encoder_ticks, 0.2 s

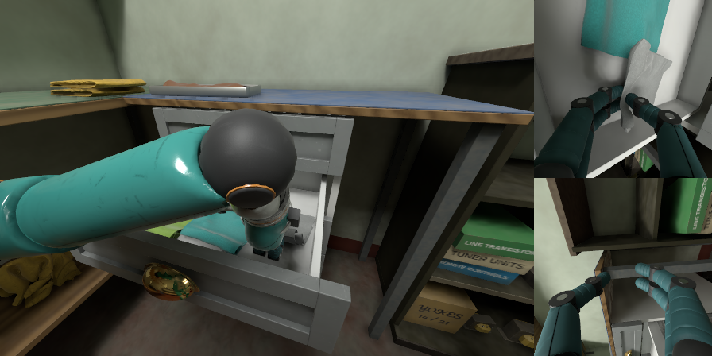R joints 2 9 18 130 46 -20 151, 465 -336 744, 100 4 -7, -7 0 -100, 34, tips 0 -26 145, 12 25 146, -12 25 146. L joints 51 33 -52 127 4 -102 -110, 422 88 618, 52 4 -85, 85 0 52, 1, tips 0 12 147, 12 -6 148, -12 -7 147. Torso joints 327. Base. Head 17 29. Camera 175 27 874, 84 26 -48, 29 -96 0
2069,2145,2248,3529,2572,1823,3764,34,0,-26,145,12,25,146,-12,25,146,2629,2427,1455,3495,2089,883,795,1,0,12,147,12,-6,148,-12,-7,147,327,0,0,2048,2243,2373

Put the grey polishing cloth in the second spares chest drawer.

2069,2145,2248,3529,2572,1823,3764,34,0,-26,145,12,25,146,-12,25,146,2633,2419,1479,3484,2149,866,783,0,0,2,143,12,2,145,-12,0,144,327,0,0,2048,2243,2373
